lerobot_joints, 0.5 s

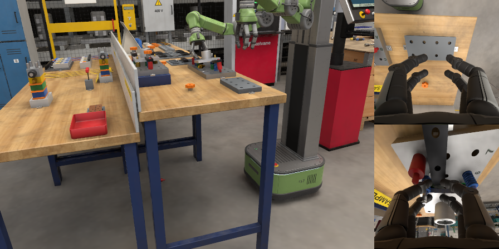R joints 3 6 56 49 156 139 -41, 565 -104 949, 1 47 -88, -100 8 3, 14, tips 19 -16 146, 18 15 146, -18 14 146, -18 -17 147. L joints 26 16 87 12 65 -154 -51, 527 415 1069, 0 0 -100, 0 100 0, 36, tips 19 26 147, 18 -26 147, -18 -26 146, -18 26 146. Torso joints 729. Base. Camera 1121 1596 1225, -24 -90 -37, -96 27 -4
{"right_j1.pos": 3.1, "right_j2.pos": 5.6, "right_j3.pos": 56.3, "right_j4.pos": 48.5, "right_j5.pos": 156.4, "right_j6.pos": 139.1, "right_j7.pos": -41.1, "right_grip.pos": 11, "right_thumb_x.pos": 18.5, "right_thumb_y.pos": -15.6, "right_thumb_z.pos": 146.3, "right_index_x.pos": 18.4, "right_index_y.pos": 14.7, "right_index_z.pos": 146.1, "right_middle_x.pos": -18.4, "right_middle_y.pos": 13.6, "right_middle_z.pos": 146.0, "right_ring_x.pos": -18.4, "right_ring_y.pos": -17.5, "right_ring_z.pos": 147.2, "left_j1.pos": 26.0, "left_j2.pos": 15.7, "left_j3.pos": 87.0, "left_j4.pos": 12.4, "left_j5.pos": 64.9, "left_j6.pos": -153.6, "left_j7.pos": -51.0, "left_grip.pos": 29, "left_thumb_x.pos": 18.6, "left_thumb_y.pos": 26.0, "left_thumb_z.pos": 146.9, "left_index_x.pos": 18.4, "left_index_y.pos": -26.0, "left_index_z.pos": 146.7, "left_middle_x.pos": -18.4, "left_middle_y.pos": -26.1, "left_middle_z.pos": 146.3, "left_ring_x.pos": -18.4, "left_ring_y.pos": 25.6, "left_ring_z.pos": 146.4, "t1.pos": 728.9, "forward.pos": 0.0, "left.pos": 0.0, "turn_left.pos": 0.0}

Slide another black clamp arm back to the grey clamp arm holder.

{"right_j1.pos": 3.2, "right_j2.pos": 5.9, "right_j3.pos": 58.2, "right_j4.pos": 47.9, "right_j5.pos": 154.8, "right_j6.pos": 141.7, "right_j7.pos": -42.3, "right_grip.pos": 25, "right_thumb_x.pos": 18.5, "right_thumb_y.pos": -23.9, "right_thumb_z.pos": 146.4, "right_index_x.pos": 18.4, "right_index_y.pos": 24.3, "right_index_z.pos": 146.3, "right_middle_x.pos": -18.4, "right_middle_y.pos": 27.8, "right_middle_z.pos": 146.3, "right_ring_x.pos": -18.4, "right_ring_y.pos": -26.3, "right_ring_z.pos": 146.4, "left_j1.pos": 26.0, "left_j2.pos": 15.8, "left_j3.pos": 87.0, "left_j4.pos": 12.5, "left_j5.pos": 64.9, "left_j6.pos": -153.6, "left_j7.pos": -51.0, "left_grip.pos": 29, "left_thumb_x.pos": 18.5, "left_thumb_y.pos": 25.2, "left_thumb_z.pos": 146.3, "left_index_x.pos": 18.4, "left_index_y.pos": -25.8, "left_index_z.pos": 146.7, "left_middle_x.pos": -18.4, "left_middle_y.pos": -25.9, "left_middle_z.pos": 146.5, "left_ring_x.pos": -18.4, "left_ring_y.pos": 24.9, "left_ring_z.pos": 146.1, "t1.pos": 728.8, "forward.pos": 0.0, "left.pos": 0.0, "turn_left.pos": 0.0}
